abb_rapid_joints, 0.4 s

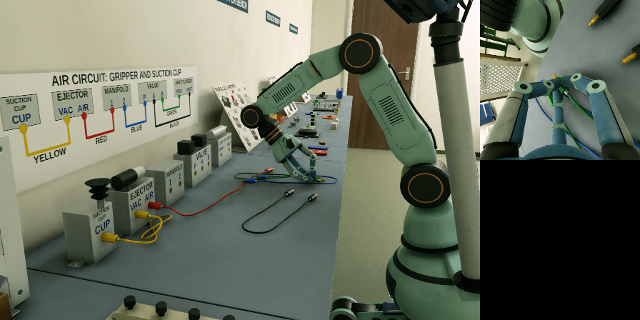R joints 8 10 103 -2 98 -5, 290 -49 31, -71 3 -70, 70 -2 -71, 6, tips 0 -8 142, 12 4 144, -13 3 144. Torso joints 21. Base. Camera 176 1053 371, 28 -92 -26, -96 -29 0
MoveAbsJ [7.5,10.1,103.3,-2.0,97.7,-5.4], vmax, fine, tool0;
g_MoveTo 6.2;
Set_thumb [0.0,-8.0,142.2];
Set_index [11.8,3.6,143.8];
Set_middle [-12.6,3.1,144.1];
Set_torso [20.5];
Set_base [0.0,0.0,0.0];

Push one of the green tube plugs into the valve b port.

MoveAbsJ [4.0,2.8,99.6,-6.4,99.6,-11.4], vmax, fine, tool0;
g_MoveTo 11.5;
Set_thumb [0.0,6.4,132.7];
Set_index [-15.2,-8.2,124.5];
Set_middle [15.3,-8.6,123.9];
